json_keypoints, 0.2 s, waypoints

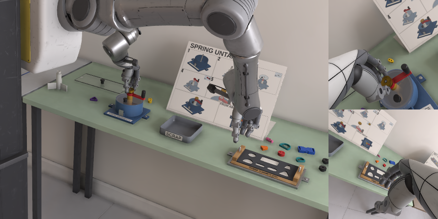R 408 -546 199, 0 0 -100, 100 0 0, 43, tips 14 21 134, 25 80 135, 6 80 135, -11 43 71. L 548 28 105, 0 1 -100, -98 -20 0, 19, tips 16 -33 133, 27 -71 136, 6 -66 134, -11 -47 60. Base. Camera -845 -1128 930, 73 51 -45, 61 -78 11
{"right": {"points": [408.7, -546.1, 318.6, 376.8, -546.0, 198.7, 439.7, -546.0, 198.5], "thumb": [13.7, 21.0, 133.9], "index": [25.5, 79.8, 135.5], "middle": [6.4, 80.4, 135.0], "ring": [-10.8, 43.5, 71.3]}, "left": {"points": [547.5, 26.9, 225.4, 528.4, 23.7, 105.3, 566.9, 31.5, 105.4], "thumb": [15.7, -33.1, 133.4], "index": [26.5, -71.0, 135.9], "middle": [6.4, -66.2, 134.4], "ring": [-10.9, -46.8, 60.2]}, "base": [0.0, 0.0, 0.000]}

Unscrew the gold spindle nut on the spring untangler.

{"right": {"points": [408.1, -546.9, 318.3, 376.2, -546.8, 198.4, 439.4, -546.7, 198.3], "thumb": [13.8, 20.9, 134.3], "index": [25.2, 80.6, 135.1], "middle": [6.4, 81.2, 134.4], "ring": [-10.8, 43.4, 71.4]}, "left": {"points": [549.6, 26.2, 225.7, 527.7, 22.2, 105.7, 571.2, 30.7, 105.6], "thumb": [15.2, -30.2, 133.4], "index": [24.0, -74.9, 136.1], "middle": [7.0, -70.5, 134.9], "ring": [-11.0, -45.7, 60.1]}, "base": [0.1, -0.1, 0.000]}
